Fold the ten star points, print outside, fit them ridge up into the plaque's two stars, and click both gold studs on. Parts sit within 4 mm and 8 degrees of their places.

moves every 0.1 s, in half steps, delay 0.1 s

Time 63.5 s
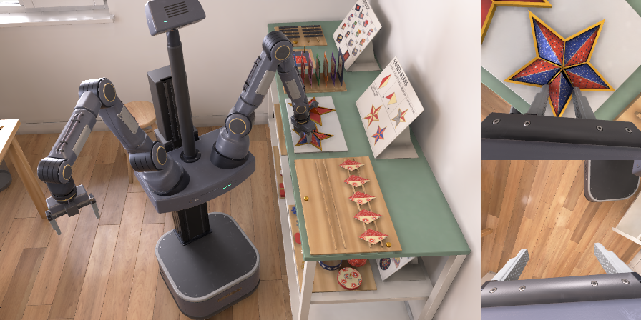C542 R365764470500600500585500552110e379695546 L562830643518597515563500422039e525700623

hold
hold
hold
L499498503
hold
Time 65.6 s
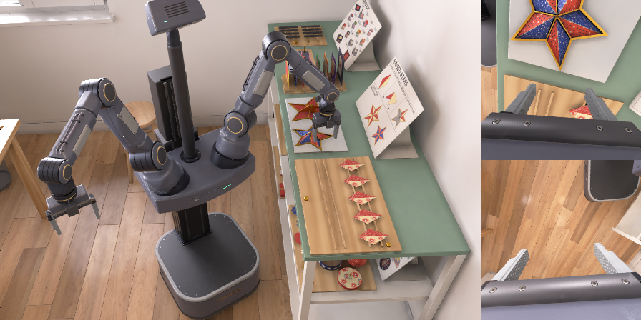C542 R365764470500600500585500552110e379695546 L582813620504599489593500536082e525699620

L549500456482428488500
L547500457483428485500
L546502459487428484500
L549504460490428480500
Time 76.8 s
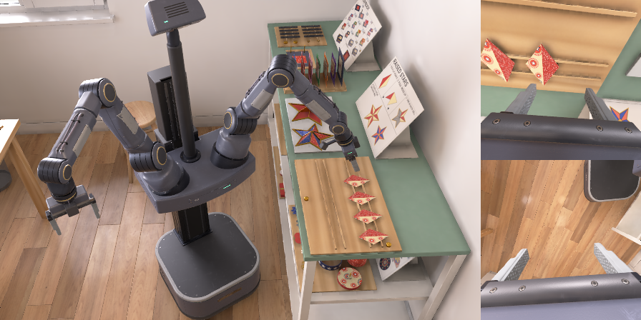C542 R365764470500600500585500552110e379695546 L607816581543590503495500600082e528707581

L503538481498500496500
L500524500
hold
hold
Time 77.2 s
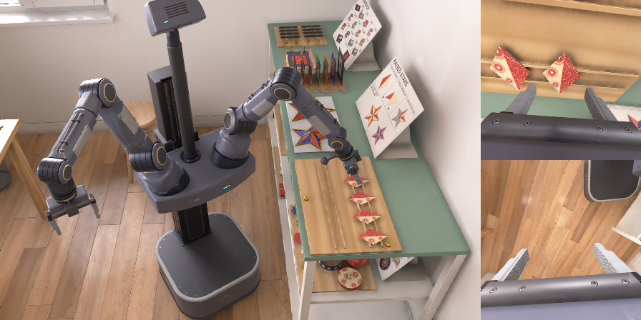C542 R365764470500600500585500552110e379695546 L608823576545589502495500600082e531710577

hold
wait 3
L500500504
hold
hold
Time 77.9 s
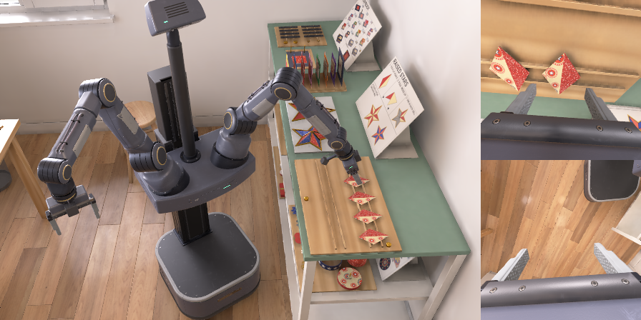C542 R365764470500600500585500552110e379695546 L608823577545589502495500600082e531710578

L498498501
L498500501
L500514500
L499528498500502500500
L499532498
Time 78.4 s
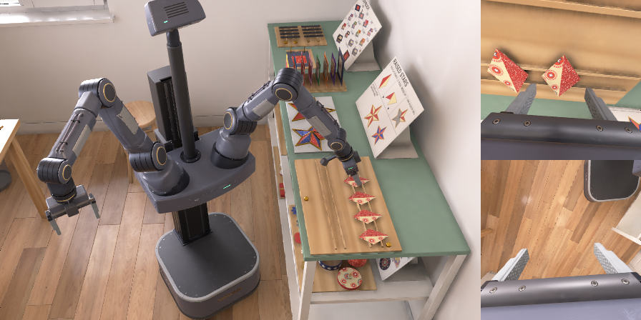C542 R365764470500600500585500552110e379695546 L608826576545589502495500600082e533712577

L498528501500502500500
L498516501
L498504501
hold
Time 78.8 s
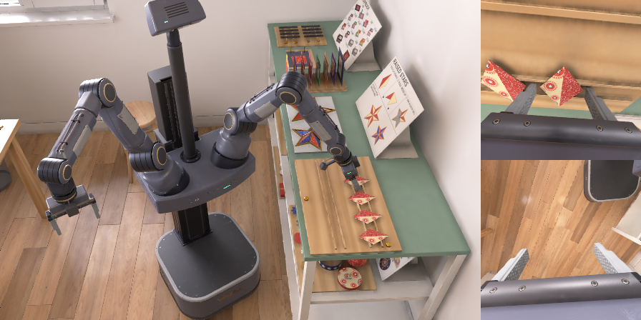C542 R365764470500600500585500552110e379695546 L607830576545589502496500600082e535714576

hold
L501498502500500500482
hold
hold
hold
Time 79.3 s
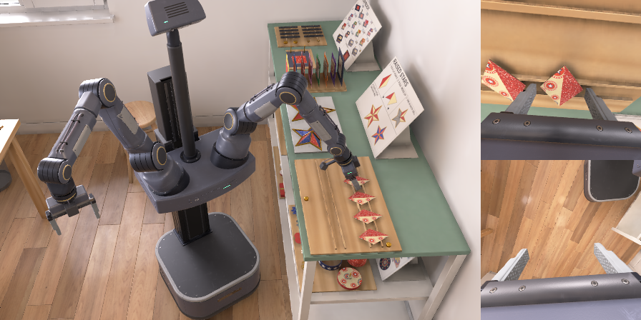C542 R365764470500600500585500552110e379695546 L608830576545589502496500600071e535714576

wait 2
L499500503500500500492
L499502503
L498506501
hold
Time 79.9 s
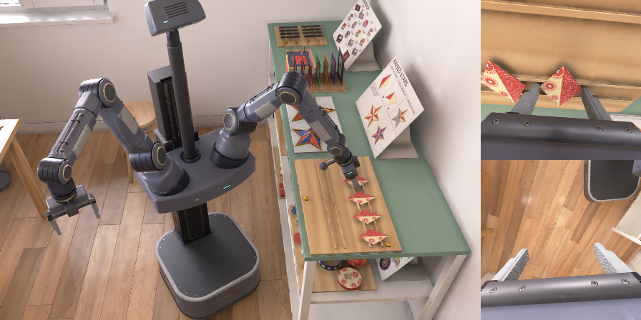C542 R365764470500600500585500552110e379695546 L608830576545589502496500600070e536714576

hold
hold
hold
L501474502500500500490
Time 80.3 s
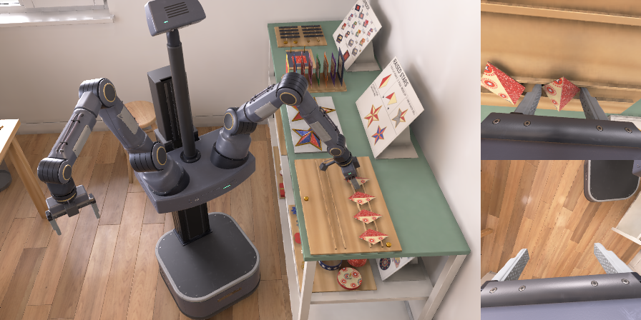C542 R365764470500600500585500552110e379695546 L607831576545589502496500600064e536714576

L499446507500498500490
L491428532499492503490
L486424560499486507500
L480442593498476512490
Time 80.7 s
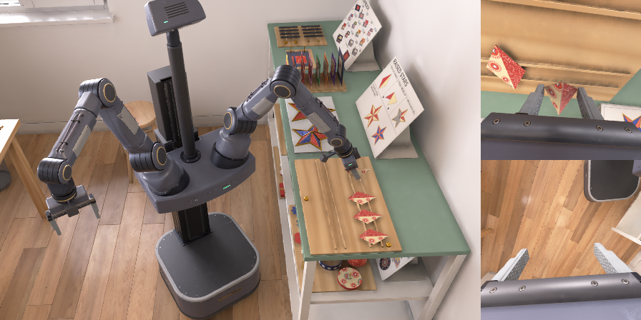C542 R365764470500600500585500552110e379695546 L606817582543590504491500600055e528706582

L474468619498468516490
L469488634497466519490
L468498637496464517490
L467500639496462517490
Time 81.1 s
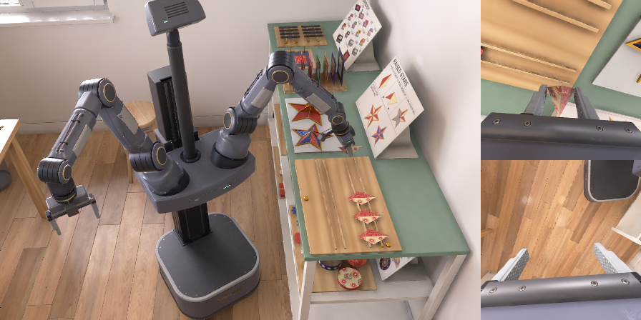C542 R365764470500600500585500552110e379695546 L599813610530595510466500594045e527702595

L466500637494464518500
L468500637492464516500
L468500637491464515490e530512542
L467500635491464515490e538520534
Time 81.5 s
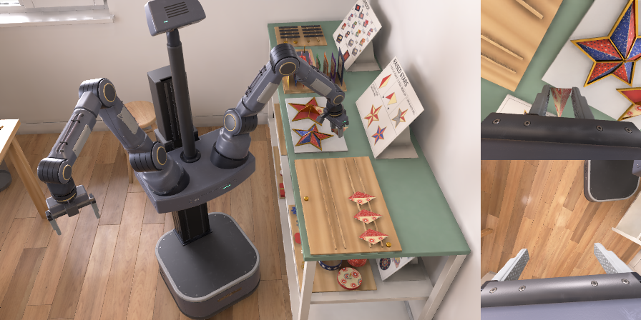C542 R365764470500600500585500552110e379695546 L592813639515598511442500581036e532703606

L468500632488464514490e546528537
L469500634488464512490
L470500631488464512500
L468500632488464512500
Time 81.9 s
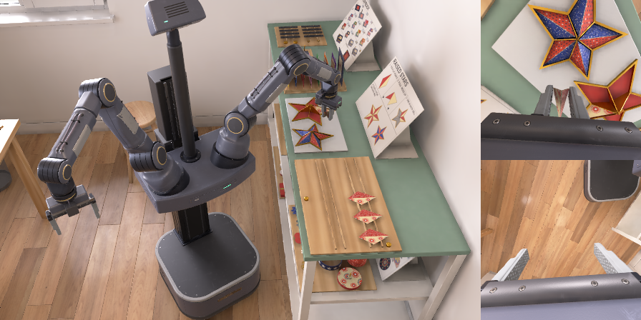C542 R365764470500600500585500552110e379695546 L585813668503600503422500562026e543711615

L469500630487466510500
L470502627486466508504
L470504625486464508504
L471514614487468505500
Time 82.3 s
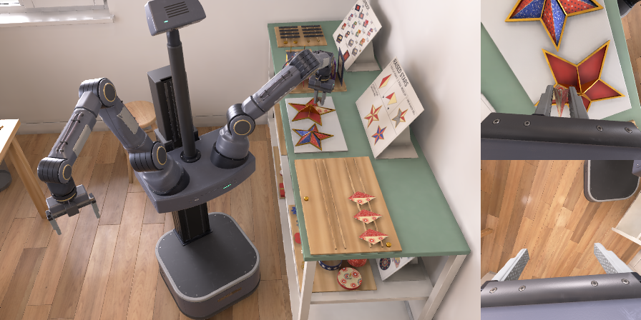C542 R365764470500600500585500552110e379695546 L579814696496600492408499539024e554726633

L477524592490476502500
L484534561494484500500
L494534526498492501500
L499520507
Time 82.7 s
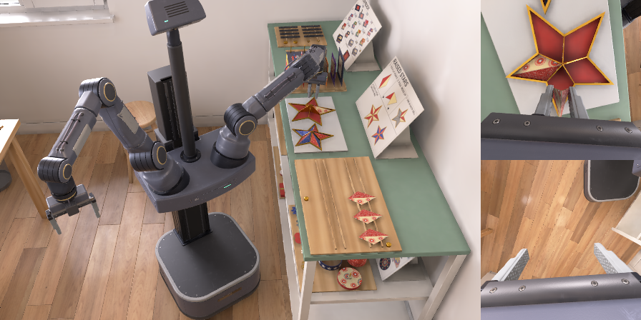C542 R365764470500600500585500552110e379695546 L576820710496599485404500527025e556738647

L498506501
hold
hold
hold
hold
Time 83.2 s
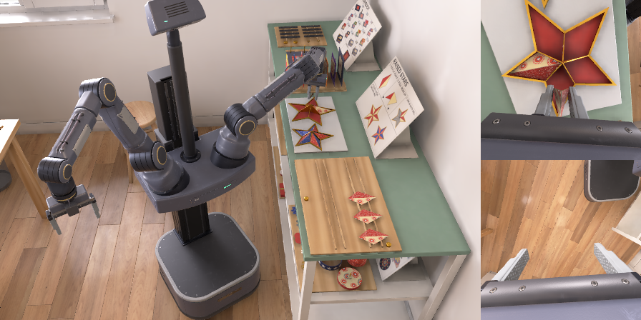C542 R365764470500600500585500552110e379695546 L576821710496599486404500527025e556739647

hold
hold
L497498499
hold
L499498498
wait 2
L498514501502504499500
L498530501504508498500
L499536498504508498500e512518497
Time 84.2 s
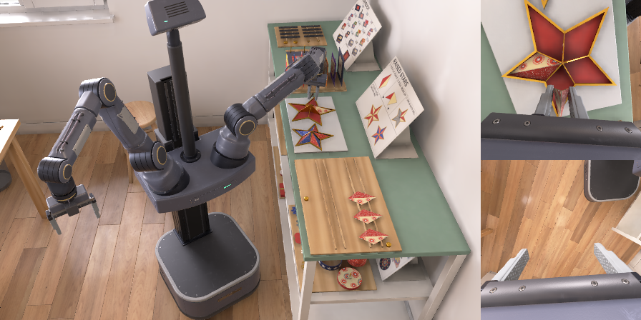C542 R365764470500600500585500552110e379695546 L576824710496599487404500529025e556740647

L502530499504506498500
L500518500
L499504498499502498500
hold
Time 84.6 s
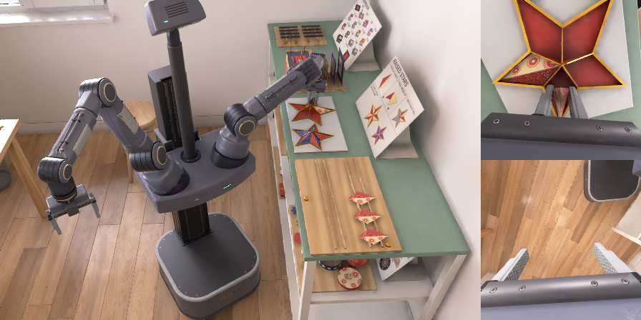C542 R365764470500600500585500552110e379695546 L576829710496599489405500533025e558742647

L498498501500500500500
L498498501500500500527
hold
hold
hold
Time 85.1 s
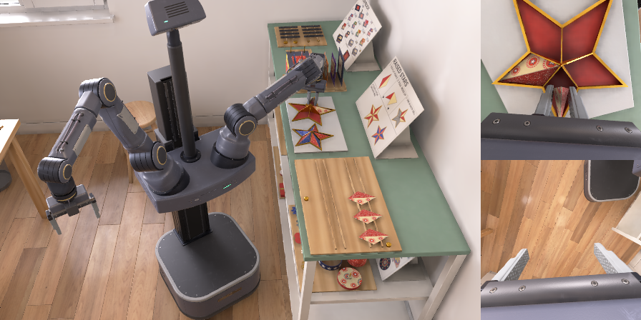C542 R365764470500600500585500552110e379695546 L576829710496599489406500533035e558742647

hold
hold
hold
hold
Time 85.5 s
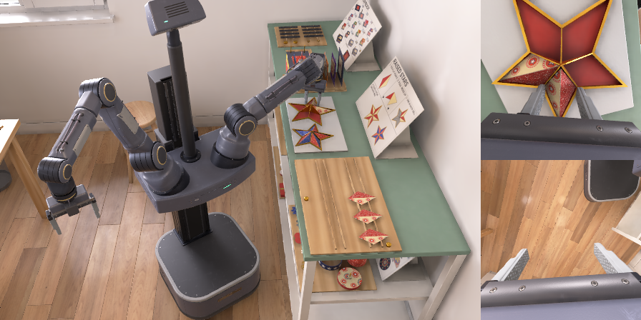C542 R365764470500600500585500552110e379695546 L576829710496599489406500533052e558742647

hold
L499476498500500500530
L499450492502502499500
L504436468504508498500
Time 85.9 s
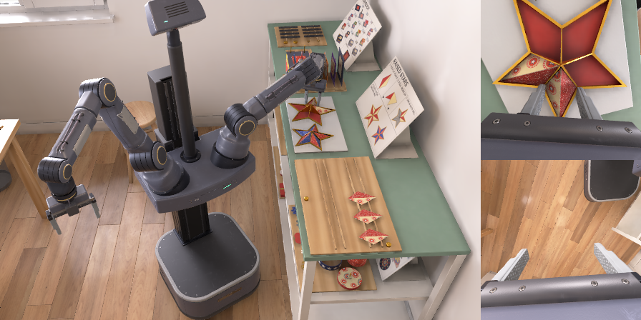C542 R365764470500600500585500552110e379695546 L576825710496599489406500533052e557738645

L511436437506514498500
L516450409509518496500
L521470388511524495500
L520488381511526495500e463432411
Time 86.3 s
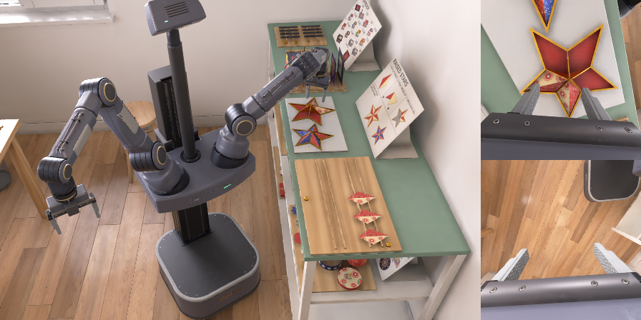C542 R365764470500600500585500552110e379695546 L579814694498600495410501544082e552721628

L523496378510526494500e456438419
L523498378510528494500
L523498373510528494500
L524498371510528492500
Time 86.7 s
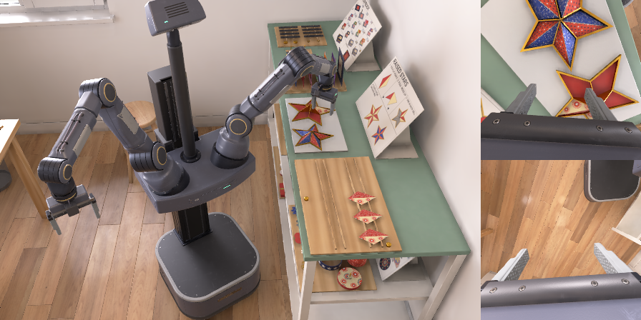C542 R365764470500600500585500552110e379695546 L584813667503600504422500562082e541709613

L525498373509528490500
L526500370509528490500
L526500370509528490500e469482450
L527498372508528488500e474490443
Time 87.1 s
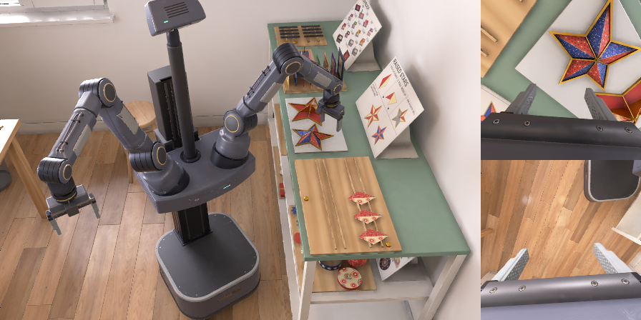C542 R365764470500600500585500552110e379695546 L590813638512599510436500577082e531703603

L526498375506528489500
L524498371506528489500
L525498373506528489500
L526498375505528487500
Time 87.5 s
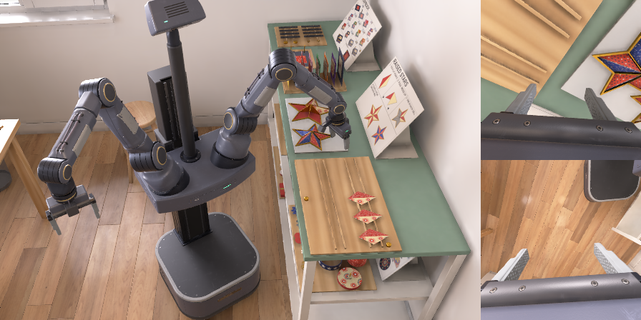C542 R365764470500600500585500552110e379695546 L597813607524596512456500590082e527703590

L525498373504528488500
L525498373504526488500
L526500375503526486500
L524502375501528487500
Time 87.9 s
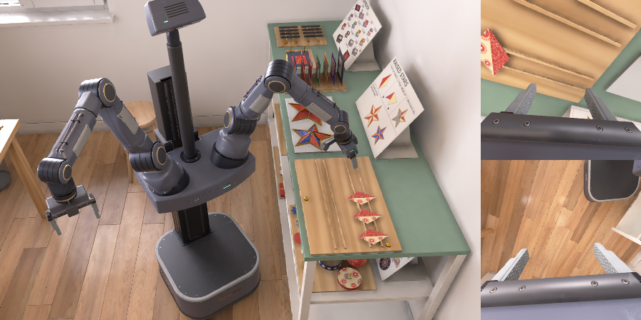C542 R365764470500600500585500552110e379695546 L602812582534594510473499596082e523707576

L523508384501526487500
L522520396502524488500
L518534417501518491500
L511540452498510494500
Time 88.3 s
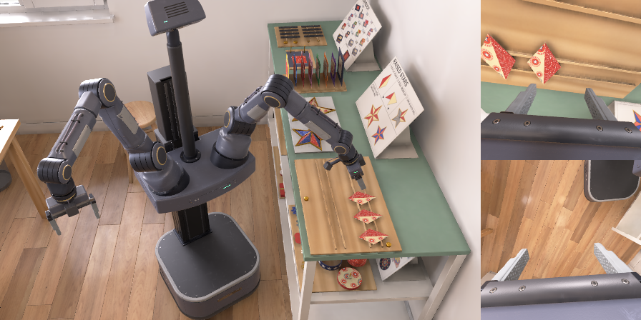C542 R365764469500600500585500552110e379695546 L607816557543590504492499600082e523714564

L503538481
L500520500
L499506503
hold
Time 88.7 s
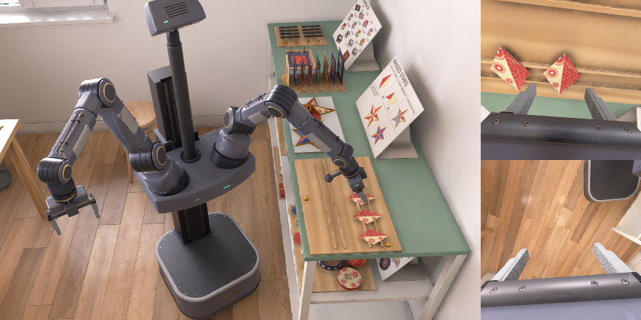C542 R365764470500600500585500552110e379695546 L609822552545589502494500600082e525717562

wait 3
L500498504
hold
L500500504
hold
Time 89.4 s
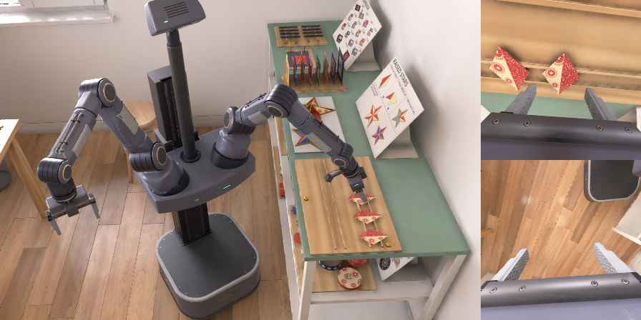C542 R365764470500600500585500552110e379695546 L608822553545589502494500600082e526717562

hold
hold
L500514500500502500500
L500528500502504499500
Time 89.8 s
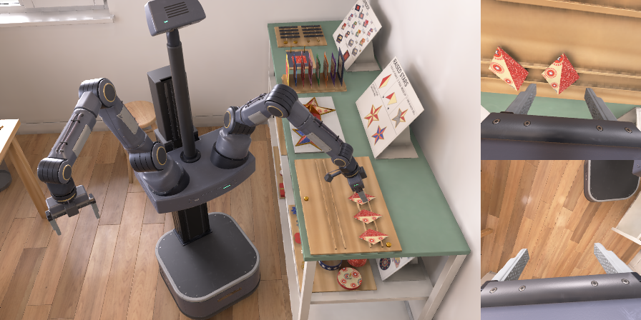C542 R365764470500600500585500552110e379695546 L608824553545589502495500600082e526717562

L500534500
L499528498
L500516500
L501504502
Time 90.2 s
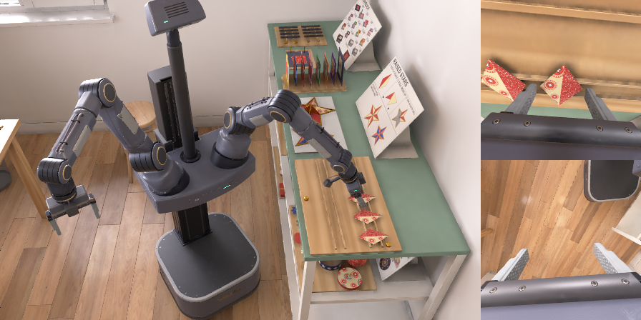C542 R365764470500600500585500552110e379695546 L609830552545589502496499600082e529721560

hold
hold
L498498501500502500482
hold
hold
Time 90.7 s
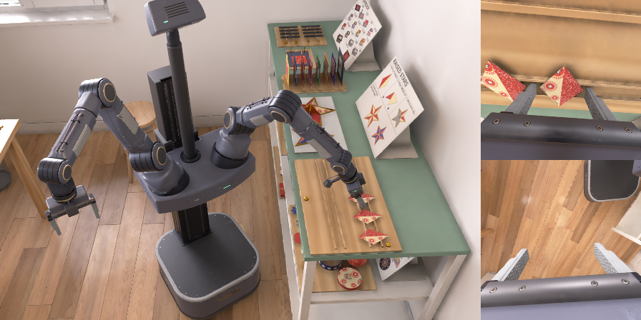C542 R365764470500600500585500552110e379695546 L608830552545589502497499600077e529721560

hold
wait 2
L501500502500500500492
L501504502
hold
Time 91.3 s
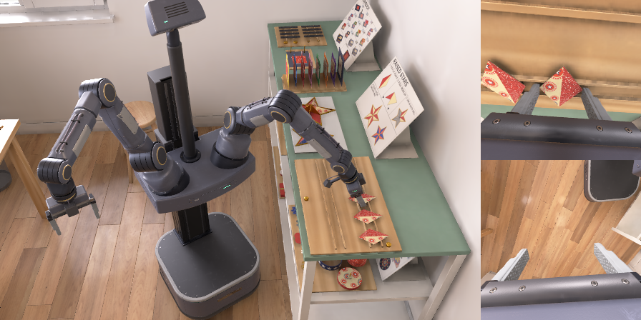C542 R365764470500600500585500552110e379695546 L609830552545589502497499600070e529721560

L499504503
hold
hold
hold
L501472502497500499490
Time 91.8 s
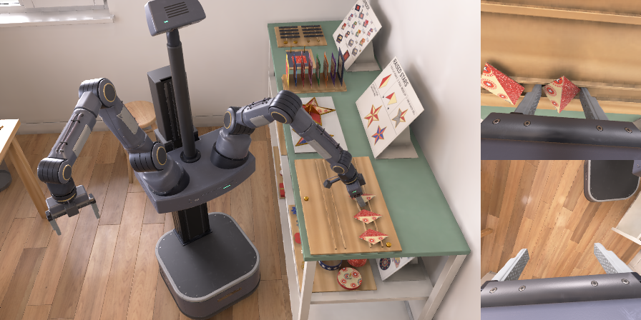C542 R365764470500600500585500552110e379695546 L609831552545589502497499600064e529721560

L500446504498500501490
L493426529500506504490
L486424556500514506500
L478444589500524511500
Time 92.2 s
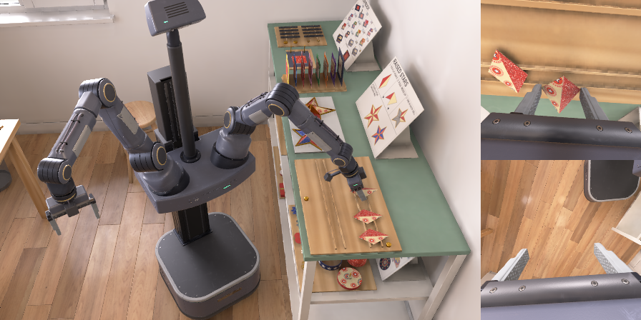C542 R365764469500600500585500552110e379695546 L608819556544590500501500600062e526710571

L474470615502530516490
L471486629503534518490
L468496632503536518490
L468500632505534517490e503488601
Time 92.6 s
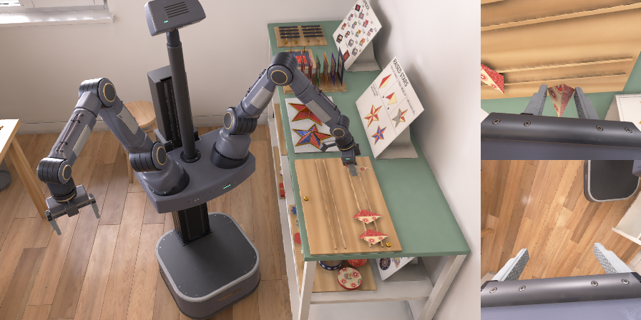C542 R365764470500600500585500552110e379695546 L602813581532594492524500597039e529701601

L468500632507534517490e498494572
L467500630509536516490
L468500632509536516492
L470500636509536516500
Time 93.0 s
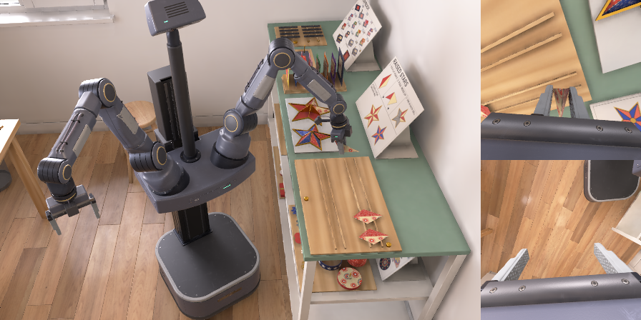C542 R365764470500600500585500552110e379695546 L594813610518598490549500587025e528701615

L469500634510534513500
L469500634512534512500
L469500639514536514500
L468500641514538514500
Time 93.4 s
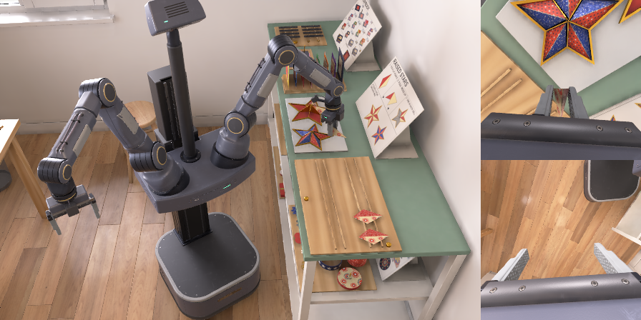C542 R365764470500600500585500552110e379695546 L587813640505600495570500571024e531703620

L469500639515536511500
L471502633515534509500
L474506630516534508500
L475516618516530506500
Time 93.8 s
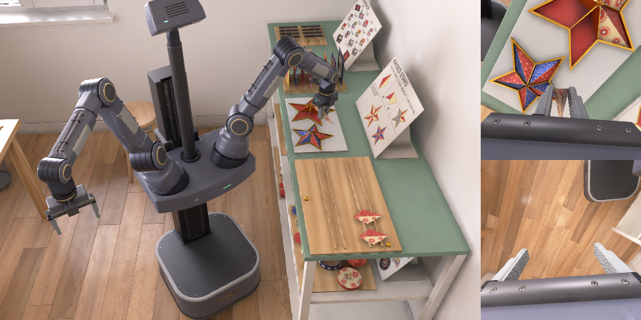C542 R365764470500600500585500552110e379695546 L581813670497600505587500550024e538708625

L479524600513526505500
L489532561508516503500
L495534526504508500500
L498522510
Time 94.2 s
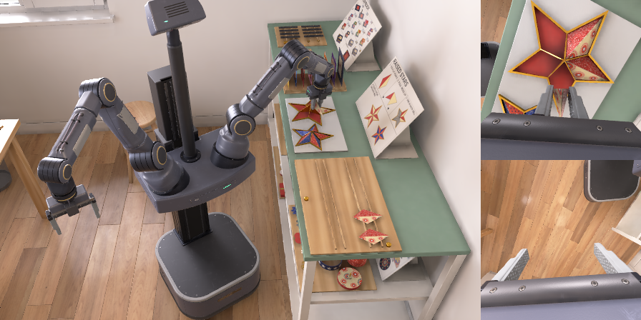C542 R365764470500600500585500552110e379695546 L577820688495599513594500535024e544714630

hold
L499500498
hold
hold
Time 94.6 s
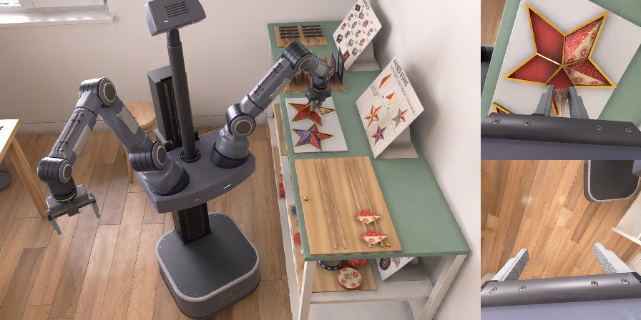C542 R365764470500600500585500552110e379695546 L577821688495599514594500535024e544715630

hold
hold
L499498498
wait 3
L499516498500504500500
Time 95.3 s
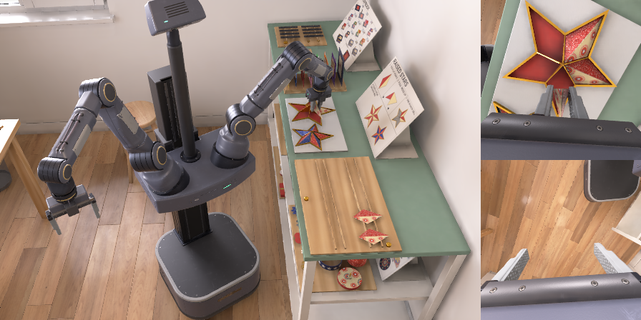C542 R365764470500600500585500552110e379695546 L577821688495599514594500535024e544714630

L499532498503508501500
L497536499504510500500
L497530499503508501500
L498516501502506499500
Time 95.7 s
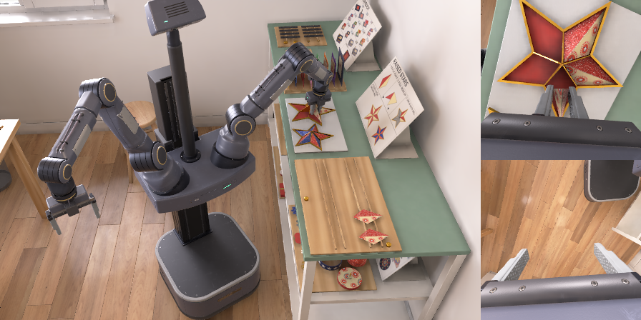C542 R365764470500600500585500552110e379695546 L577828688495599516596500529024e547717631

hold
L497498499500500500500
hold
L500500500500500500528
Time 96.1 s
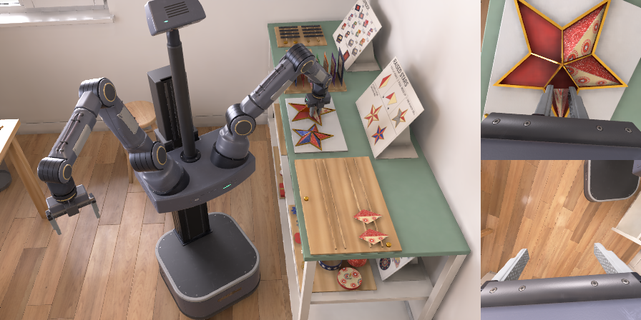C542 R365764470500600500585500552110e379695546 L577829688495599517596500528024e547717631

hold
hold
hold
hold
hold
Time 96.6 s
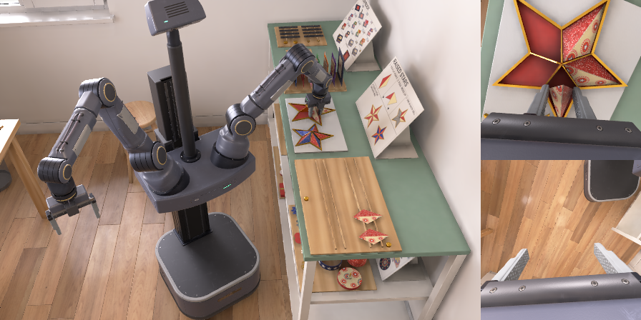C542 R365764470500600500585500552110e379695546 L577829688496599517596500528052e547718631

hold
hold
hold
hold
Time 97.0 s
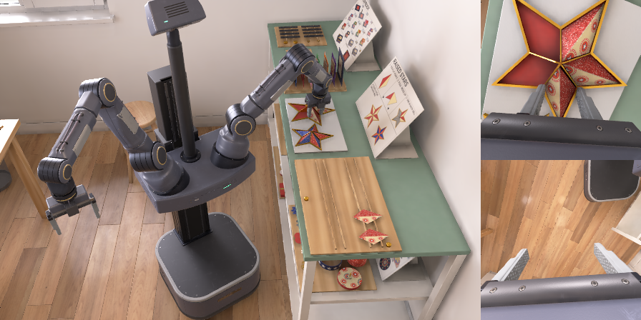C542 R365764470500600500585500552110e379695546 L577829688495599517596500528052e547718631

L498476501500500500530e494490490
L500450494500498500500
L505434465495492498500
L509434433492484497500
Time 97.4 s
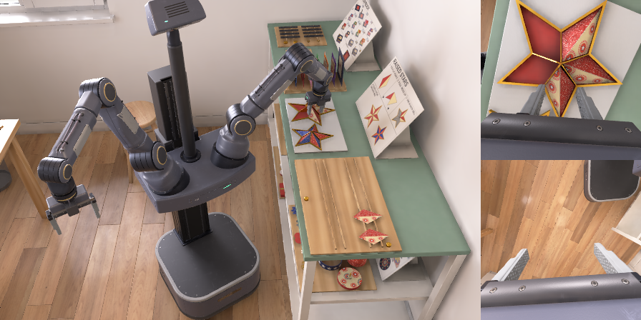C542 R365764470500600500585500552110e379695546 L577822686495599516596500529052e543713628

L517452404490478498500
L520474386488472496500
L523488372487470495500
L523496372486470493500
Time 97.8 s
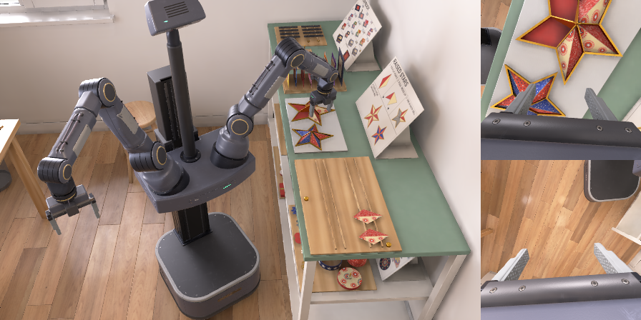C542 R365764470500600500585500552110e379695546 L581813664497600507589500546082e534705621

L523500372486468493500
L525500368485468491500
L525498368487468490500
L523498372489470489500
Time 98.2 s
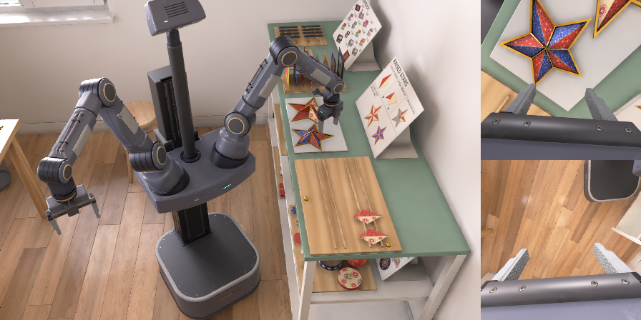C542 R365764470500600500585500552110e379695546 L587813631504600497573500568082e530702618

L524500371489470489500
L526500375489468489500
L525498373488468488500e501500461
L525498373490470487500
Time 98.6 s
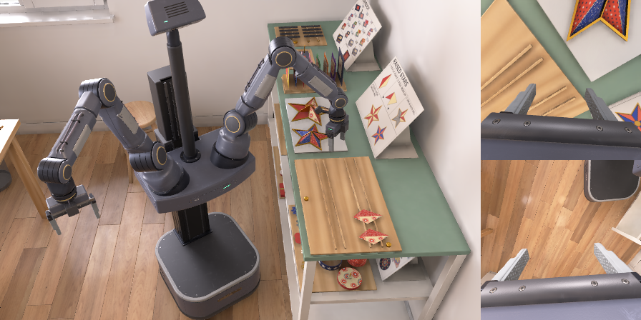C542 R365764470500600500585500552110e379695546 L593813606512599492558500582082e529701611

L525498373492470486500
L527498372492468486500
L527498372492468486500
L528496374494468485500
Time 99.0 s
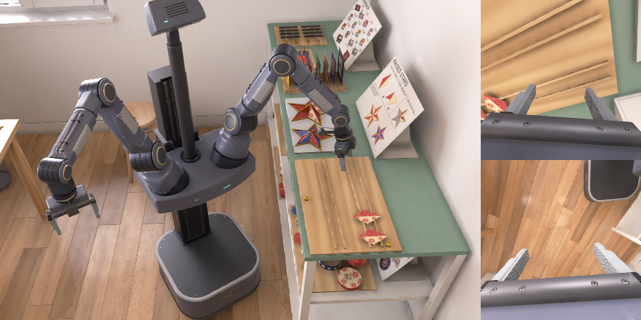C542 R365764470500600500585500552110e379695546 L600813574526596491534500594082e530703595

L526496375496468484500
L524498375496468484500
L525502382496470484500
L524508386496472486500
